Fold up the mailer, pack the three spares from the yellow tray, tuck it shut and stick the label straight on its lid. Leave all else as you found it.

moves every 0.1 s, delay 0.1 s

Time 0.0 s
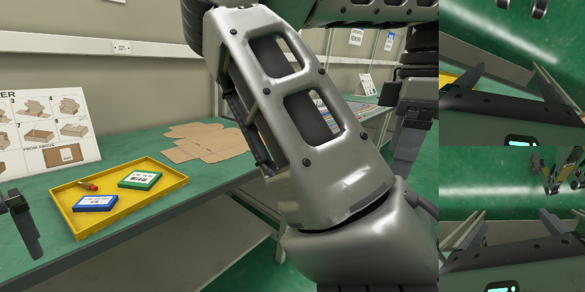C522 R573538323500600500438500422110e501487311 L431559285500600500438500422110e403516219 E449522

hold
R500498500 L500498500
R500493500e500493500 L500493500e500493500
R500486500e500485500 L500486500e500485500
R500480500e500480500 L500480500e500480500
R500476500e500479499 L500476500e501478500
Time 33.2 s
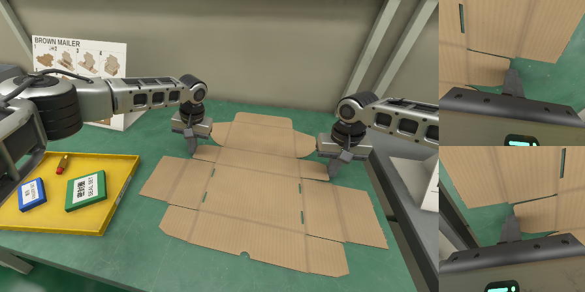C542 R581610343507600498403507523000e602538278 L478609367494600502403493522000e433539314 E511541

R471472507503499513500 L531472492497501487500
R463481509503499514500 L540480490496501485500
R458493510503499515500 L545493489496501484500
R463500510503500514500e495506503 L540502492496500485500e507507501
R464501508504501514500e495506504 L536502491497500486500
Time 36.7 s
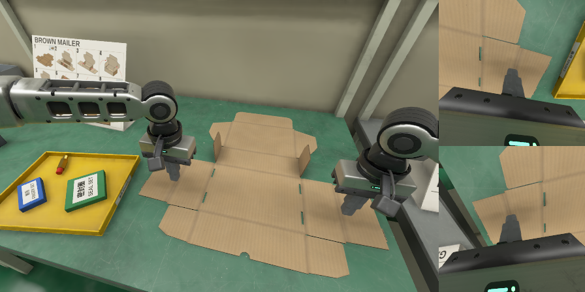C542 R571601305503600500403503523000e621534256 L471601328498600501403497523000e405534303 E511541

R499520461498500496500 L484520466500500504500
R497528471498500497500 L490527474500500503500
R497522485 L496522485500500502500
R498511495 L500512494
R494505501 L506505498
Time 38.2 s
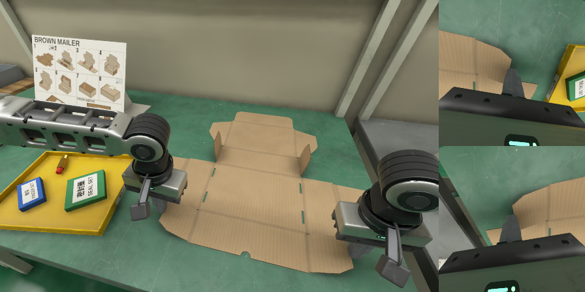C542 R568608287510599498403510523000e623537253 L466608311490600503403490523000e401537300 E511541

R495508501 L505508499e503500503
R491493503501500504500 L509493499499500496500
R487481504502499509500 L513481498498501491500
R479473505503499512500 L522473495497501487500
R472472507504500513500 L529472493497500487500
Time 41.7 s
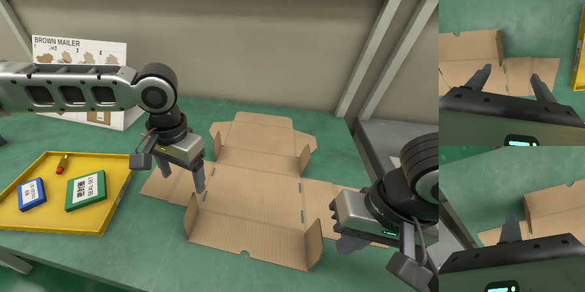C542 R555595284494600502403494522000e623532252 L483589319506600497418507556084e410529306 E511541

R497504491 L525500508501519500500
R498504491500500499500 L525500508501518500500
R498503491500500499500 L525500507502518501500
R497503490 L525500507502518501500
R497504491499500499500 L524501507501518500500
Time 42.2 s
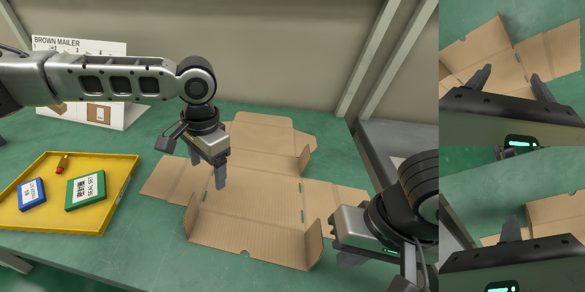C542 R554597279495600501403495522000e623533252 L497588323504600497443504582084e425529313 E512541

R496504492 L523504506501518500500
R495504493500500499500 L521507505501518500500
R494504495500500499500 L518511504501518500500
R492504498500500499500 L516514504501519500500
R491504500500500499500 L513518503502519501500
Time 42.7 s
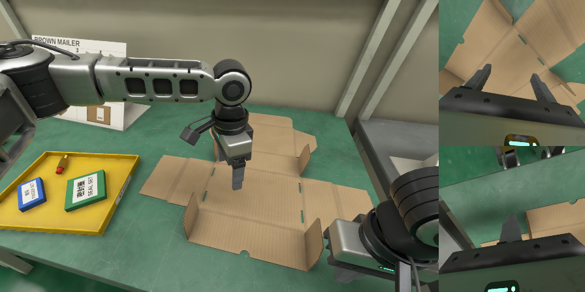C542 R551599276498600501403497523000e621535256 L508592327502600497475503597084e437532315 E511541

R491503502500500499500 L511521502502518501500
R491503503499500499500 L510523501501518500500e512507501
R491503504 L510524501501518500500e514507501
R491502504500500499500e491499513 L510524501501518501500e512511500
R492502504e491498512 L509523501501517501500
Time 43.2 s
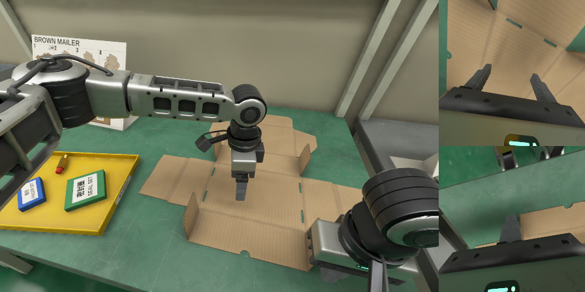C542 R547600277499600500403499523000e617535262 L514603327501600499507501600084e443535316 E512541

R496501505e495499506 L505518500501511500500
R501500507e499498501 L501515500
R503492512500500500500 L500511500
R504484517 L500509500
R506480525 L500510500
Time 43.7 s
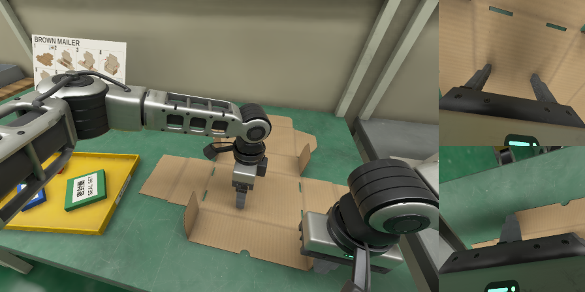C542 R546599281500600500403500522000e615533266 L516611328500600500524500597084e447540316 E511541

R508480533
R510485540
R511493542
R511503542
R511509542
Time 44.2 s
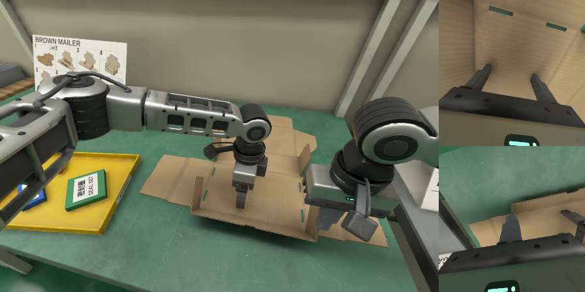C542 R549590297500600499403500522000e614529267 L516611328500600500524500597084e447540316 E511541

R511506544e491500511
R511499548
R511496550
R512498550
R512498550
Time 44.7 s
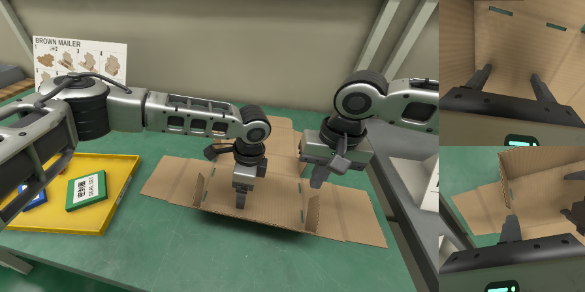C542 R555591324500600499403500523000e606531276 L516612328500600500524500597084e447541316 E511541

R512499550
R512500550e473499520
R512501549
R511501545
R510503541
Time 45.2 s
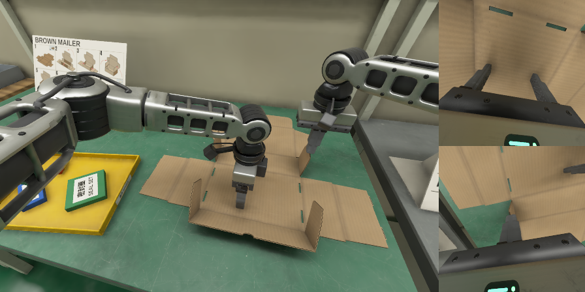C542 R561590350500600499403500523000e590532287 L516612328500600500524500597084e447541316 E512541

R508513532
R505531519
R502532504501500499500
R499510491503500499500
R496490480504500499500e538487485
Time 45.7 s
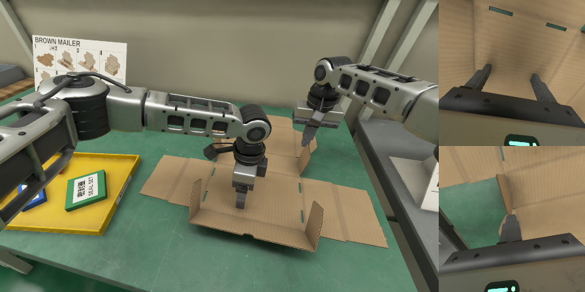C542 R564599361500600500403500523000e580538291 L516612328500600500524500597084e447541316 E511541

R493480471504500499500
R490484463503500499500
R490491460504500499500
R491499459503499499500
R491507462503499499500
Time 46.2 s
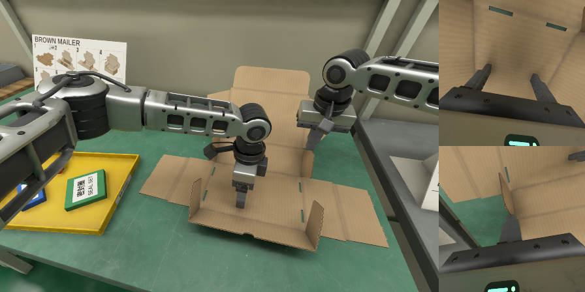C542 R560589345503599513403500523000e602529279 L516611328500600500524500597084e447540316 E511541

R493512469502500500500
R495515478501500500500
R498514487
R500511494
R501509499
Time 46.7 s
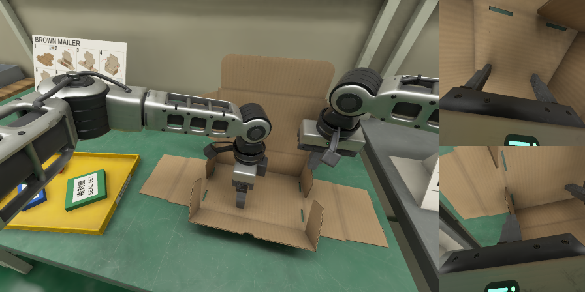C542 R557592333504598517402500522000e608530275 L516611328500600500524500597084e447540316 E511541

hold
hold
L496493491
L492475482
L491460481
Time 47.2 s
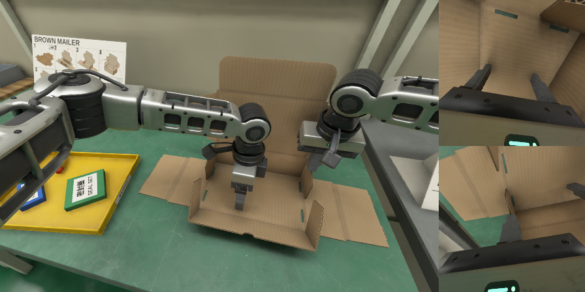C542 R557592332504599516402500522000e607530274 L514606324500600500524500597084e444538316 E511541

Re500502500 L490459480e485475500
L485463481e481475498
Re500501500 L478468483
L467482488
L458496495
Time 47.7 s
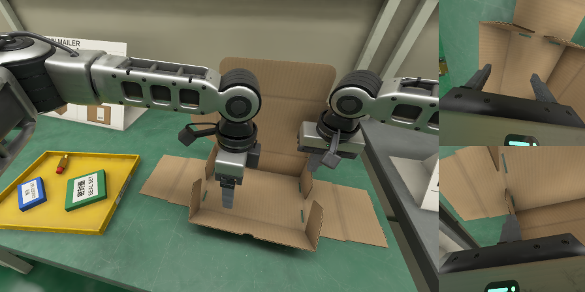C542 R557593332504599516402500522000e607531274 L506589315500600501524499597084e436528315 E512541

L455507501
L460511509
L481507528
L503502544
L511505547
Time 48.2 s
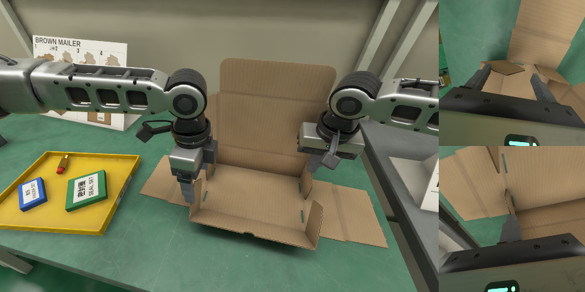C542 R557593332504599516402500522000e608530274 L489591322500600500524500597085e417530310 E512541

L510513541
L506516525
L503515510
L501512502
hold
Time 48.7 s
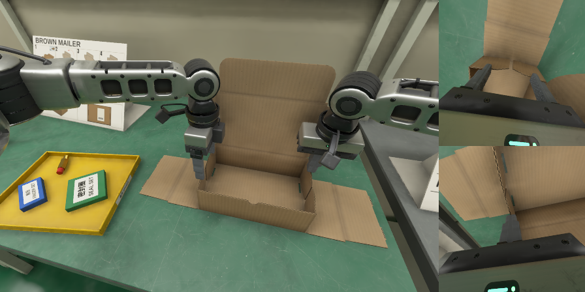C542 R557593332504599517402500522000e607530275 L492593336500600499524501597083e424532313 E511541

hold
R498497500
R499488497
R516487488499500500500 L500511500
R537495479496500499500
R545506476495501499500e525498469
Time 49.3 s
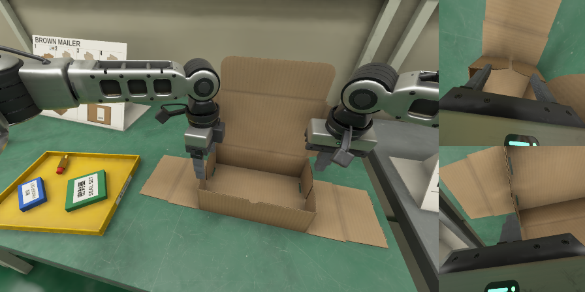C542 R562589328504599515403501522000e610529272 L492593336500600501524499597084e424532313 E512541

R545513477495500499500 Le500502500
R544518479495500499500
R544521480495500499500
R544523480495500499500
R542524481495500499500
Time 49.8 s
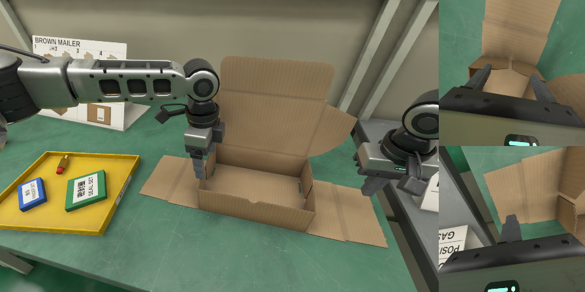C542 R589598315506600505403505522000e624532252 L492593336500600501523499597084e424531313 E511541

R531531486494501499500
R519537491495500499500
R509528496497500499500
R502514500
R494505502
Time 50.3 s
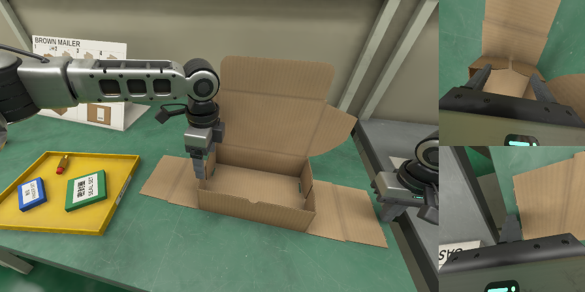C542 R599612310507600498403508522000e625537249 L492593336500600501523499597084e424531313 E511541

R489504503
R489504504
R491501503
R491489503
R490475503500500502500
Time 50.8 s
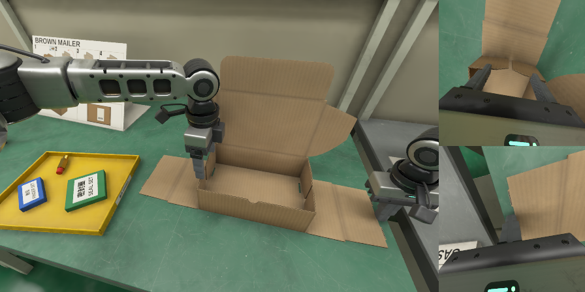C542 R597610310509600498403509523000e624536250 L492593336500600501523499597084e423531313 E511541

R482468505502499507500e502488499
R475469507503499511500
R469475509504499515500
R464484509504499517500
R463497510504499518500
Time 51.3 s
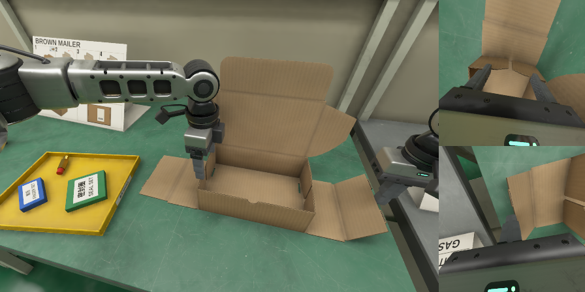C542 R588596313493600502403493522000e625533249 L492593337500600501523499597084e424531313 E511541

R469507508504500518500
R480517505503500513500
R490522503502500507500
R488503503501500504500
R482479505e498490507
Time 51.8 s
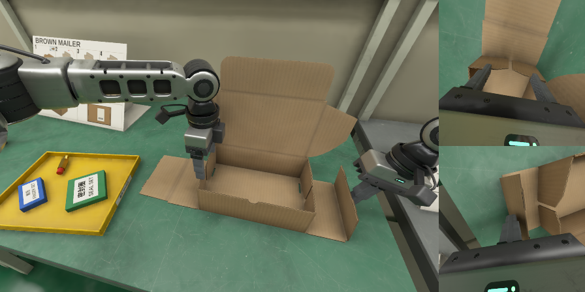C542 R576602315471595507407470521000e625537249 L492593336500600501523499597084e424531313 E512541

R470469508
R461472510500500499500
R457481511499500497500
R459491511499500494500
R464502510501500491500
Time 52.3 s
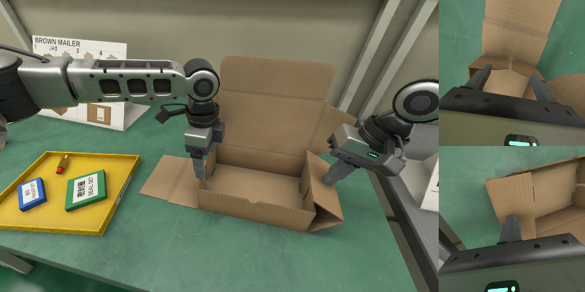C542 R558589319473596506406473522000e620532259 L492593336500600501523499597084e424531313 E511541

R470511508503500489500
R480520506505501487500e479496524
R490527503507502485500e482498519
R497530501509502484500e482500517
R501531500509501484500e484505515
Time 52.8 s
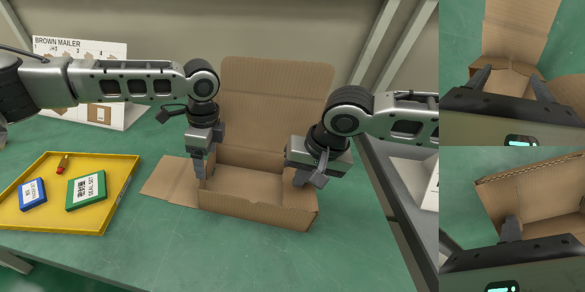C542 R546597322498599516403494522000e607529274 L492593336500600501523499597084e424531313 E511541

R509528499510501485500e489507510
R517526497509501487500
R518523496505501492500
R514519497
R509516498
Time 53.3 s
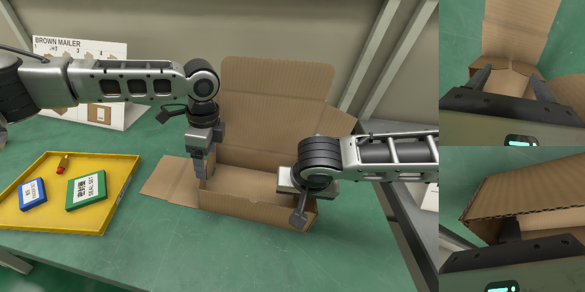C542 R550608322518593532403511523000e602532279 L492593336501600501523499597084e424531313 E511541

R507516499
R505518499
R503519500
R502517501
R502516501
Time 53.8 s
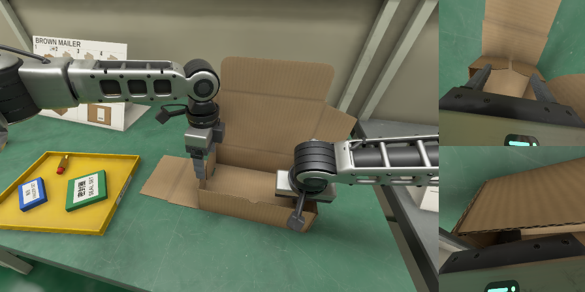C542 R550611322520593530404513524000e601534280 L492593337501600501523499597084e424531313 E511541

R502516501
R501516501
hold
hold
hold
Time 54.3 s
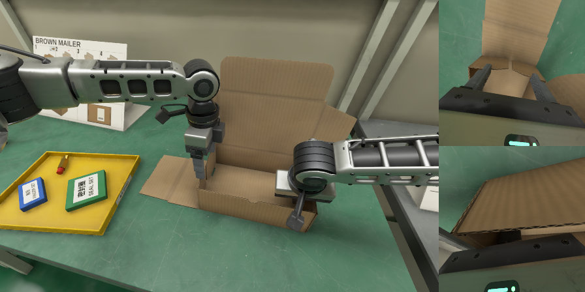C542 R550611322520593530404513524000e601534280 L492593337500600501523499597084e424531313 E511541

R492505503 L500498498499500501460
R484494505501500502500 L498486499499499501460
R485489506501499508500 L491484503500492500460
R494486504500498515500e519495485 L482492503501485500460e495496498
R496489502499498519500e524498480 L479499504501482500477e482497493
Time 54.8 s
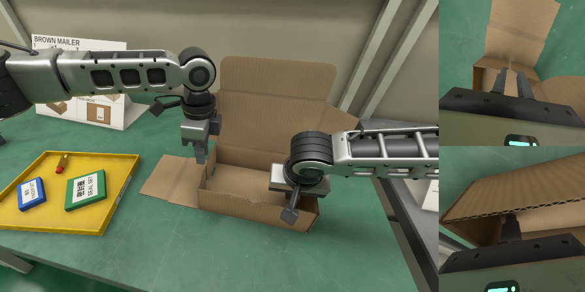C542 R545607322511595529403505522000e601533280 L489588336499600500515500599008e422529312 E512541

R492494503499497519500e520504482 L477501505501481500500e483497493
R489497503499497518500 L477503505501481500500
R488500503499497518500 L478506504501482501500
R487500503499497519500 L478508504500482501500
R489501503499498518500 L479509505500481500500
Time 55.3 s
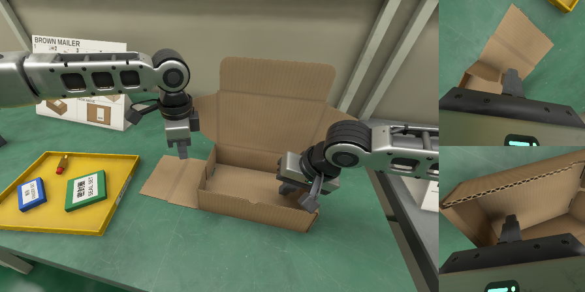C542 R538605324472593526407467517000e611538270 L475590339498600502476498597000e411529307 E511541

R494508502499499511500 L479510505501481500500
R499514500 L479510505501482501500
R502513500 L479510505500482501500
L480511506500481501500
L480511505501481501500
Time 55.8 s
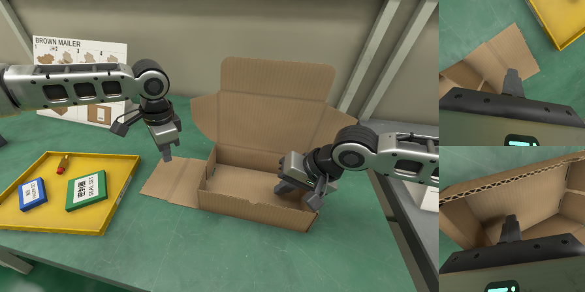C542 R537606325465590524410460517000e613540269 L464596342497600502443496582000e405532303 E512541

R500511500 L480511505501482500500e488501491
L480510506501482500500
R500510500 L480510506501482501500
L480511505500482501500
L480511505500481501500
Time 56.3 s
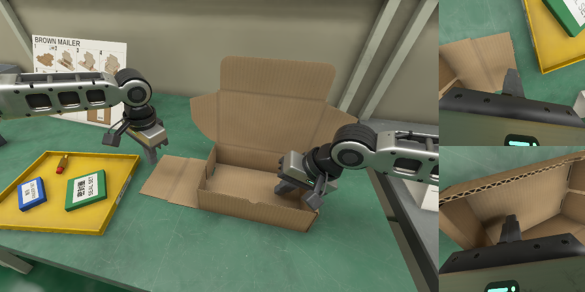C542 R537606325466591524410461517000e612540269 L453600344495600502420495560000e400533300 E511541

L484513504501481501500
L490516503501482500500
L496519502501482500500
L500521501501483501500
L502517501500490501500
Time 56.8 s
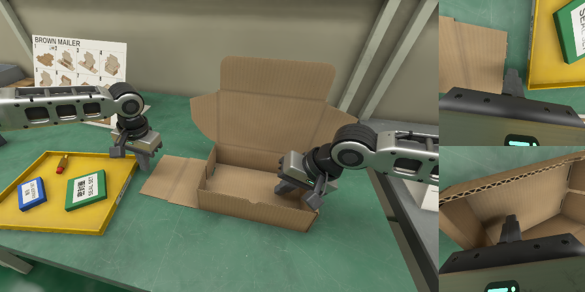C542 R537606325465591524410461517000e612540269 L447610345493600502404493525000e398537298 E511541

L502510501
L506505499
L510503498500500500500e506498505
L511503498
L508501499
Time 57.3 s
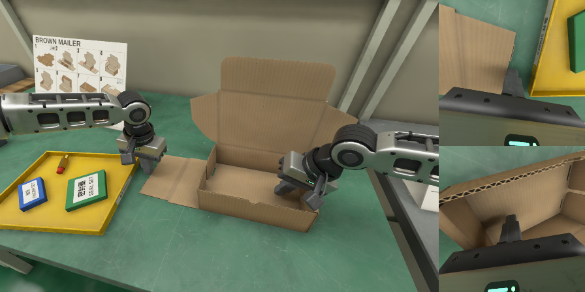C542 R537606325465591524410461517000e612540269 L449612345492600502403492522000e400538300 E511541

L508489498
L512475498499501498500
L519467496498501493500
L525469495498501489500
L531476493497501485500
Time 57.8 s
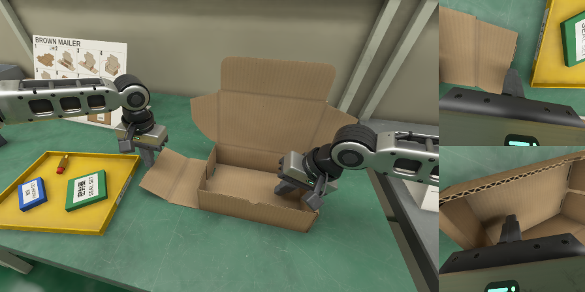C542 R538606325465591524410461517000e613540269 L454600344499600500402499522000e400534299 E511541

L535484492496501483500
L536497492495501482500
L533511493495501482500
L522526496497500487500e499511499
L511531499498500493500
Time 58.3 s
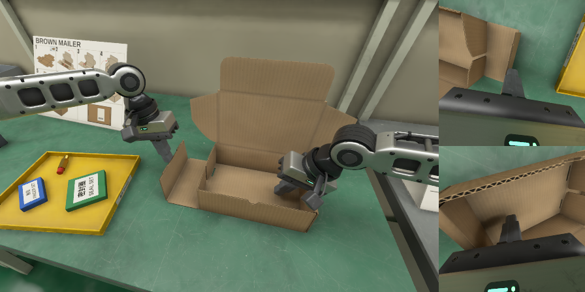C542 R537606325465591524410461517000e612540269 L468597340526596494406527521000e399536299 E511541

L512502498
L519478496
L531469493
L540472491
L543481491501501502500
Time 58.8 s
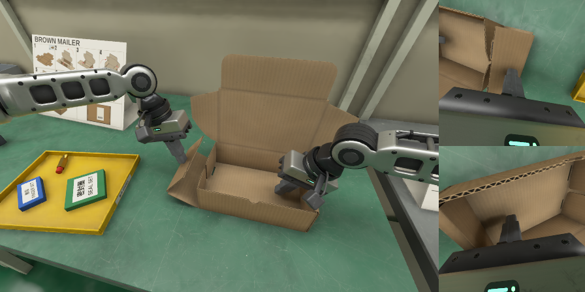C542 R537606325465591524410461517000e612540269 L479592338530595493407530521000e402535301 E511541

L541491492502500505500
L537502493505499508500e534492518
L531511494508499509500e533492515
L521519496511499509500e528495511
L510527498513499510500
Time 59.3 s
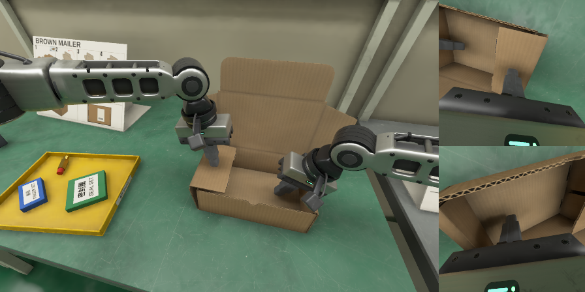C542 R537606325465591524410461517000e612540269 L500593333515599506404514523000e422531312 E511541

L504530500514499510500
L500531501515499510500
L490529503515498509500
L483525504514498508500
L482522504508499505500
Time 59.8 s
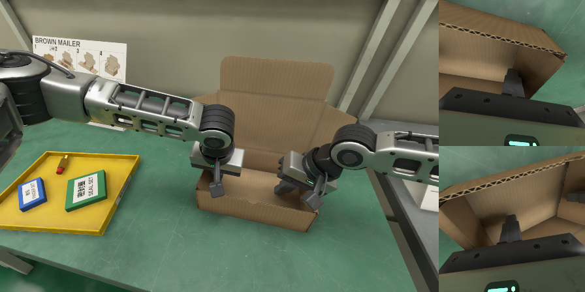C542 R537606325465591524410461517000e612540269 L499605334500595531403493521000e429533315 E511541

L487518503
L492515503
L494516502
L496518502e504504501
Re502504497 L498518501e505505501
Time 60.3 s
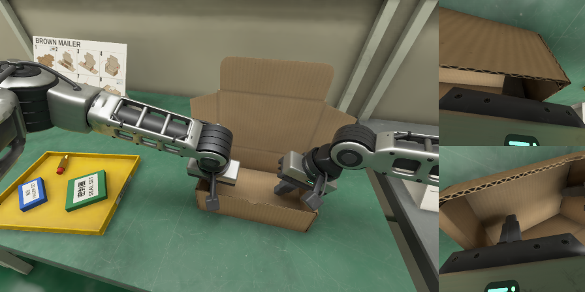C542 R537606325465591524410461517000e612540269 L496610334496593536403488520000e430535315 E511541

L500516502e502508500
L500516502e501508500
Le500509499
hold
L501516502
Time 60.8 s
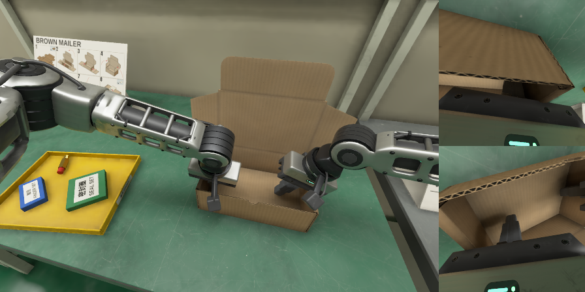C542 R537607325465591524410461517000e612541270 L496612334495594535403488520000e431536315 E511541

hold
hold
hold
R500487499500500501500 L512502499
R501464496499500499500 L521488497500500499500
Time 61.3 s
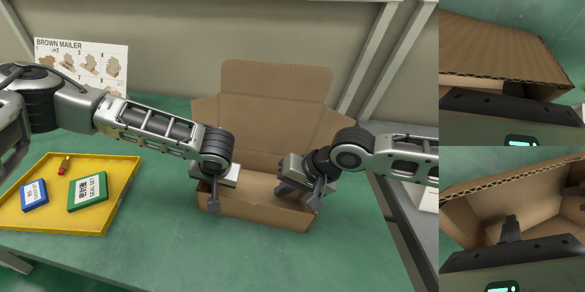C542 R538607324465591523409461517000e612540270 L497612334495594535403487520000e431536315 E511541

R505449495499501498500 L517472497497500499500
R512450489498501496500e507472491 L504458499493500498500e499490500
R525462484497500496500e513477481 L496456499490500498500e488477497
R538476480496500496500 L492459498488501499500e487473496
R547486476496500496500 L483465497487501499500
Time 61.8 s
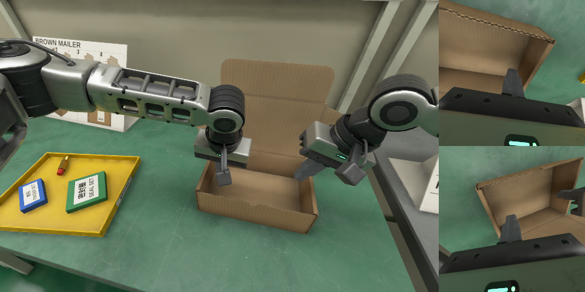C542 R548583317472594519407468520000e619527260 L500591332498598521403493523000e431526314 E512541

R549490476497500495500 L471475498487500499500
R549492476497501495500 L462488499487500499500
R546492477497500496500 L461497499489501499500
R529496485497500497500 L475501500493501499500
L492501500498500500500
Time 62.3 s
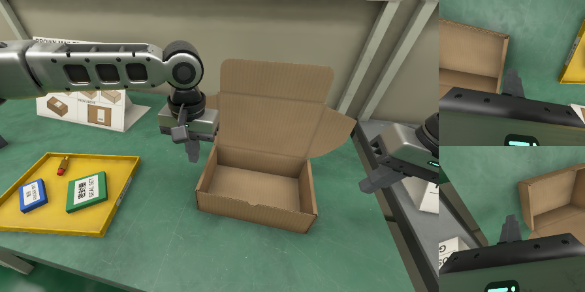C542 R571578305478596514406475522000e627528241 L484585331501600500403501524000e415526309 E511541

hold
hold
L477504499500493500540
L454508498500487500540e463502479
L446510498500485500540
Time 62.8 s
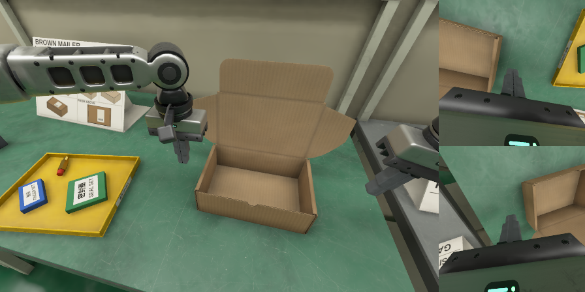C542 R571578305479597514405476522000e627528241 L473586330500600500401500514031e406527304 E511541

L448509498500485500540
L448509497500484500540
L447510497500484500540
L448510497499485501500
L448509498499485501500
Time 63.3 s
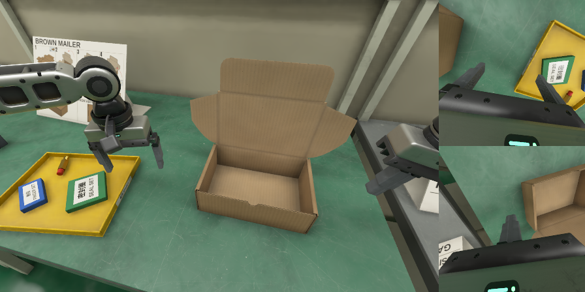C542 R571578305479597514405476522000e627528241 L444591329500600500401500485110e387531286 E512541

L447509498500485500500
L447509498500485500500
L448509498500484501500
L452509498500486501500
L471505498500492500500
